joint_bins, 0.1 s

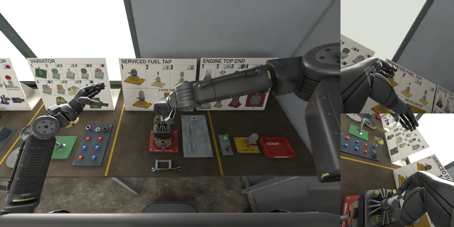R joints 98 26 -114 114 56 -42 57, 456 32 214, 0 0 -100, 64 76 0, 0, tips 15 30 90, 16 48 92, 5 37 60, -8 34 54, -18 33 48. L joints -7 34 14 117 84 -37 32, 504 256 298, 38 -90 -22, -92 -35 -17, 81, tips 13 10 103, 18 -89 104, 3 -89 105, -11 -90 102, -24 -88 86. Torso joints 811. Base. Head 0 53. Camera 128 1 673, 60 0 -80, 0 -100 0

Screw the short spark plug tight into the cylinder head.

128 128 128 128 128 128 128 4 127 124 130 127 133 129 128 128 128 128 128 128 128 128 128 128 128 128 128 128 128 128 255 128 128 128 128 128 128 128 128 128 128 128 128 128 128 128 128 128 128 128 128 128
